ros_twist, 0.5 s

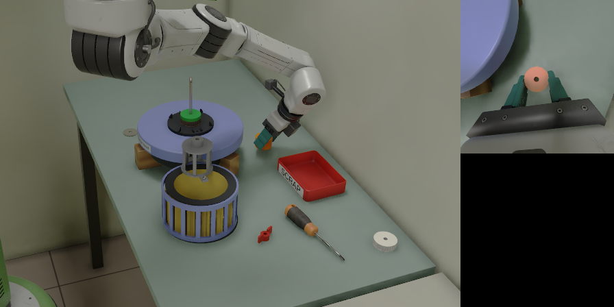R 509 562 44, -46 20 -86, 42 91 -1, 43. Base. Camera 760 -981 998, -18 82 -54, 97 24 3

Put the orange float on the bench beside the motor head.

twist: {linear: {x: 0.001, y: -0.001, z: -0.035}, angular: {x: 0.00, y: 0.00, z: 0.00}}
gripper: {position: 0.038}
cmd_vel: {linear: {x: 0.000, y: 0.000}, angular: {z: 0.000}}
